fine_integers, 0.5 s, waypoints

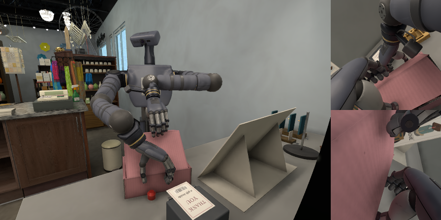R 681 -31 929, 15 -2 -99, -1 100 -3, 56, tips 15 11 125, 21 82 126, 4 82 125, -13 82 122, -28 85 109. L 549 -25 1045, 9 1 -100, -99 -11 -9, 57, tips 15 -10 124, 22 -82 126, 4 -82 125, -13 -82 121, -27 -84 109. Base. Camera 1146 -72 1262, -96 15 -21, 16 99 0
68146,-3077,92853,-252,29930,-362,5595,1493,1105,12475,2116,8179,12572,421,8221,12487,-1287,8223,12162,-2784,8508,10889,54929,-2502,104521,-22900,20525,-876,5693,1520,-1015,12405,2156,-8214,12551,440,-8202,12484,-1269,-8229,12136,-2734,-8449,10902,0,0,0

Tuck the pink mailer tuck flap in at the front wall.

68159,-3072,92832,-287,29968,-310,5588,1501,1095,12475,2125,8191,12573,425,8239,12491,-1283,8241,12164,-2783,8425,10888,56986,-2242,101540,-22883,20516,-894,4315,1468,-1379,12394,2158,-8194,12551,442,-8221,12487,-1267,-8249,12137,-2723,-8447,10903,0,0,-1
